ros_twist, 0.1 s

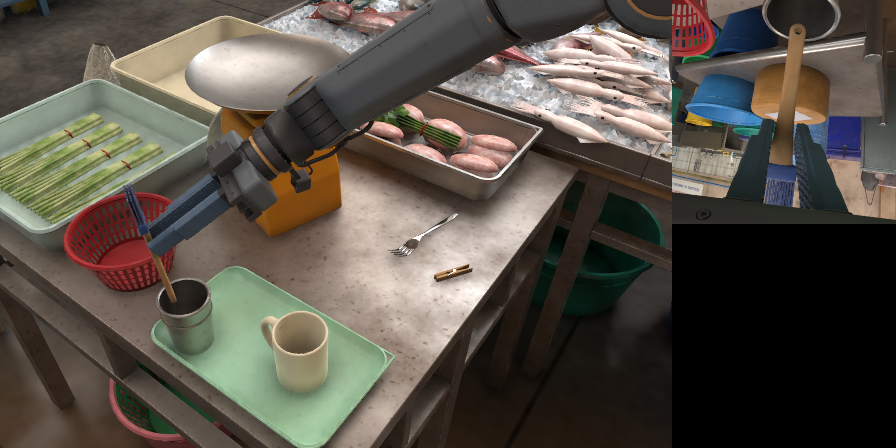R 388 708 226, -21 84 -51, -97 -24 0, 22. Camera -222 556 752, 75 -11 -65, -14 -99 0

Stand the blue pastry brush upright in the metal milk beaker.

twist: {linear: {x: -0.005, y: 0.008, z: -0.192}, angular: {x: 0.00, y: 0.00, z: 0.00}}
gripper: {position: 0.000}
